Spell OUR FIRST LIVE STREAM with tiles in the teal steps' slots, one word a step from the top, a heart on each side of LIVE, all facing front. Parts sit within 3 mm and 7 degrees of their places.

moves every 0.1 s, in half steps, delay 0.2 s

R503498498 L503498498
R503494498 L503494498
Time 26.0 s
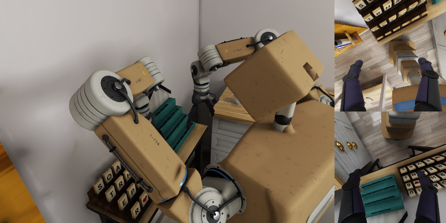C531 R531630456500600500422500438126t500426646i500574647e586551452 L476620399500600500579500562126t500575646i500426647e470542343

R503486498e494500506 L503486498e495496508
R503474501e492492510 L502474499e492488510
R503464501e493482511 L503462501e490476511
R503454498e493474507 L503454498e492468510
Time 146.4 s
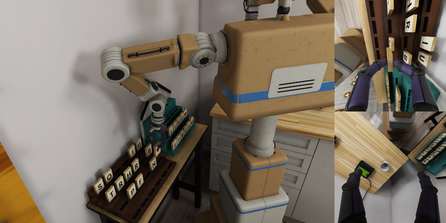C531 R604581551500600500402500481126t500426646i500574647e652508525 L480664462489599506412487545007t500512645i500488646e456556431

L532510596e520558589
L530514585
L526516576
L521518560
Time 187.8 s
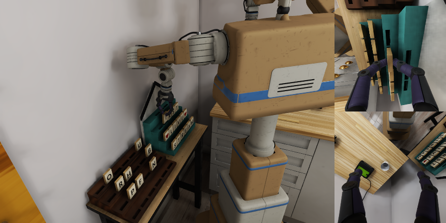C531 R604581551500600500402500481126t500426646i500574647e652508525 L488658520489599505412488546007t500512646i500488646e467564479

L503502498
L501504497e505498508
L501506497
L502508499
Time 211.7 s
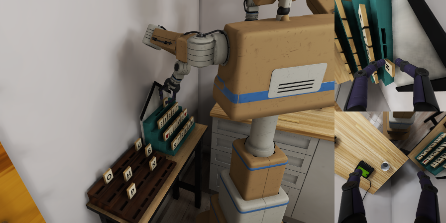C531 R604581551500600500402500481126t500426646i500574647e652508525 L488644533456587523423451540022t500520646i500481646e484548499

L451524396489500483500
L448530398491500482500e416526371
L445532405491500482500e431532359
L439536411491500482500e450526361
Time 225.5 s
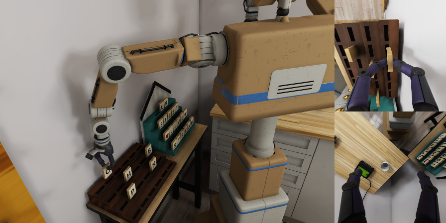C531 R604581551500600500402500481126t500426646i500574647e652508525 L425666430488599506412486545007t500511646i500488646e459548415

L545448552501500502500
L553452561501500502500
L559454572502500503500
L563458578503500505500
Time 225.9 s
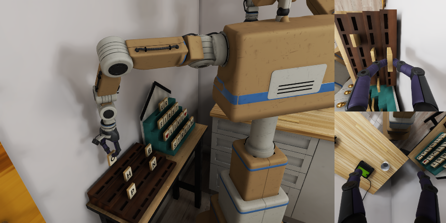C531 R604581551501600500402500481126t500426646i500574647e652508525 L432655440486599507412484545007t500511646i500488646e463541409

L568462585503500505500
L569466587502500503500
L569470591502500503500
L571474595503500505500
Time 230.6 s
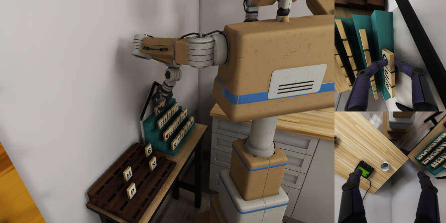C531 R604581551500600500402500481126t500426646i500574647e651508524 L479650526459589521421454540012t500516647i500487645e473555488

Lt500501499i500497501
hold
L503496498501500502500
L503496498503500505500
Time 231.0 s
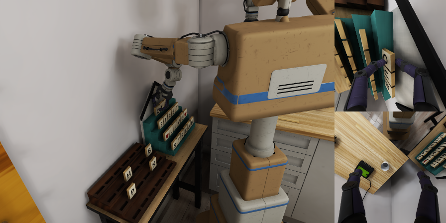C531 R604581551500600500402500481126t500426646i500574647e652508525 L479650526458588521421453540022t500520646i500481646e473555489

L505494497503500508500
L506490494504500510500e520496521
L508482495505500508500e520480525
L510470494504500507500e524470523
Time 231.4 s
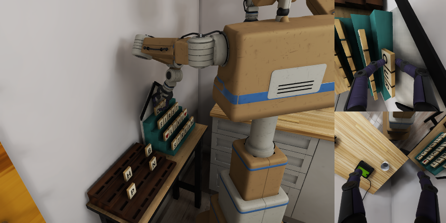C531 R604581551500600500402500481126t500426646i500574647e652508524 L479650526456587522422451539022t500520646i500481646e474556490

L520466494e523468526
L533468493497500499500t500503500i500497500e533462529
L550472492496500493500t500511500i500489500e538460530
L561476492494500490500e538458526
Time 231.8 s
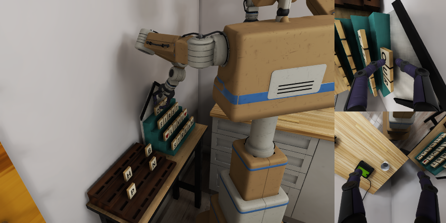C531 R604581551500600500402500481126t500426646i500574647e652508524 L481646525452584525425446538022t500520646i500481646e478551494

L567480491491500486500
L572480490490500485500
L570484491490500485500
L568488492492500484500
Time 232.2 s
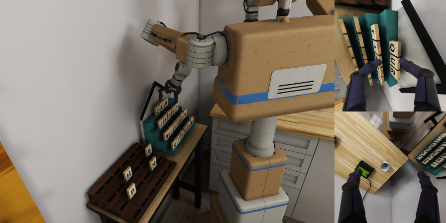C531 R604581551500600500402500481126t500426646i500574647e651508524 L492641524458588522422453540042t500530646i500471646e485543500

L561492492494500487500e525486513
L551492491495500492500e534478516
L535494492e527482514
L522494493e510492505
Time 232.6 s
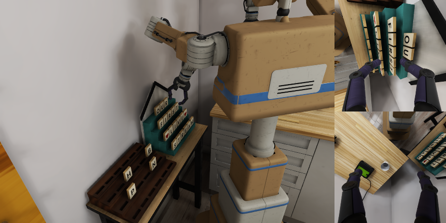C531 R604581551500600500402500481126t500426646i500574647e651508524 L506639523467593517417463542044t500531646i500470646e490540502

L508498495499500498500e503500501
hold
hold
hold
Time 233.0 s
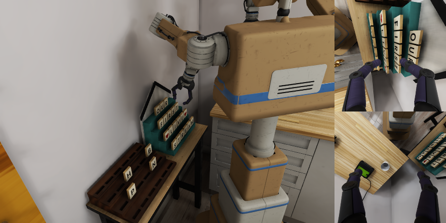C531 R604581551500600500402500481126t500426646i500574647e651508524 L510639522469594515417466543044t500531646i500470646e494538504

hold
hold
hold
hold
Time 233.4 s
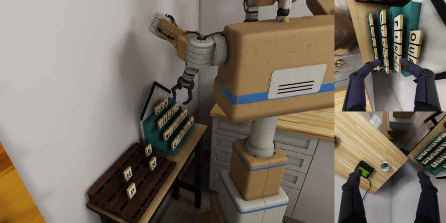C531 R604581551500600500402500481126t500426646i500574647e651508524 L510639522470594515416466543044t500531646i500470646e494538504

hold
hold
hold
hold
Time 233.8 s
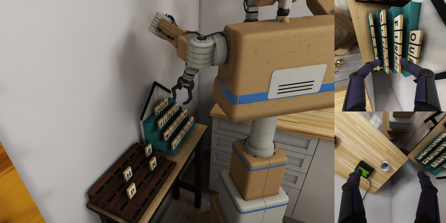C531 R604581551500600500402500481126t500426646i500574647e651508524 L510639522470594515416466543044t500531646i500470646e494538504

hold
hold
hold
hold
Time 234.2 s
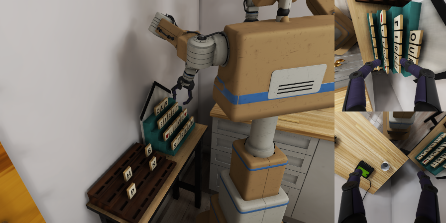C531 R604581551500600500402500481126t500426646i500574647e651508524 L510639522470594515416466543044t500531646i500470646e494538504

done
